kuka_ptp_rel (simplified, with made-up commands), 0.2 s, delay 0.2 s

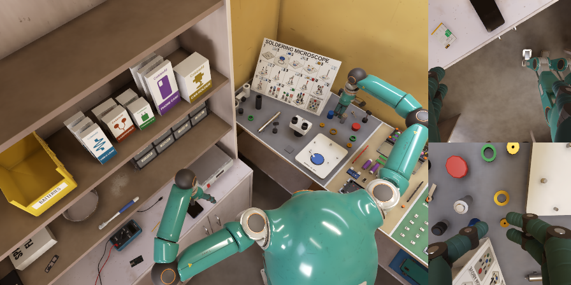R joints 115 77 -91 81 -70 88 82, 554 -340 145, -3 4 -100, -58 81 5, 21, tips 0 -23 145, 12 16 146, -12 16 146. L joints 124 138 -81 138 -63 104 -62, 223 421 205, 0 0 -100, 0 -100 0, 126, tips 0 75 145, 12 -74 147, -12 -74 147. Torso joints 430. Base. Camera -253 332 1350, 55 -3 -84, -19 -98 -9

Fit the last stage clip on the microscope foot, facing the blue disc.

R: PTP_REL {A1 -0.90, A2 -1.11, A3 -0.54, A4 -5.35, A5 -0.18, A6 -0.33, A7 5.04}
R: GRIP(10.4)
R: SET_thumb({thumb_x 0.0, thumb_y 1.3, thumb_z -1.3})
R: SET_index({index_x 0.0, index_y -1.0, index_z -1.3})
R: SET_middle({middle_x 0.0, middle_y -2.0, middle_z -1.3})
